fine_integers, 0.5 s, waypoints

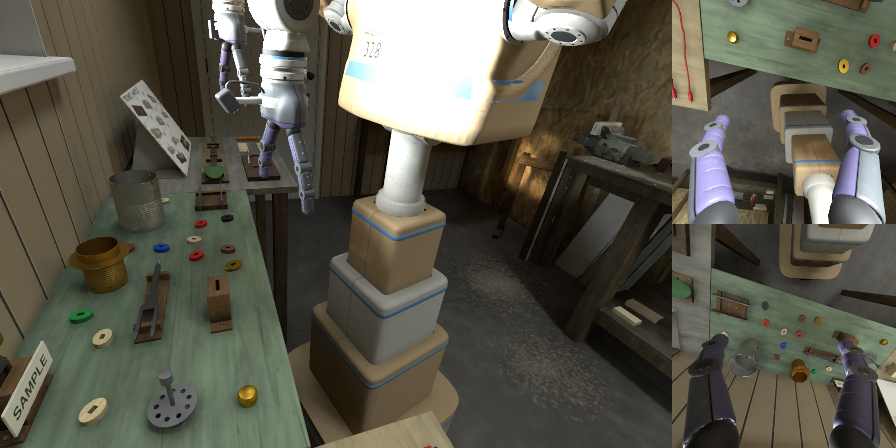R 353 -208 340, 0 0 -100, 0 100 0, 126, tips 0 -74 146, 0 74 147. L 394 117 257, 0 0 -100, 0 -100 0, 126, tips 0 75 146, 0 -74 147. Base. Camera 600 545 454, -52 -71 -48, -83 55 8
35349,-20796,33968,-1,-31402,-45,12610,0,-7438,14612,0,7360,14675,39365,11718,25715,-31397,-1,41,12610,0,7458,14600,0,-7409,14653,0,0,0

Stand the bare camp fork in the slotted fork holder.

35295,-20806,34030,-5,-31417,-21,12610,0,-7436,14613,0,7360,14675,39209,11716,25804,-31411,0,14,12610,0,7458,14601,0,-7409,14653,-1493,-425,1742
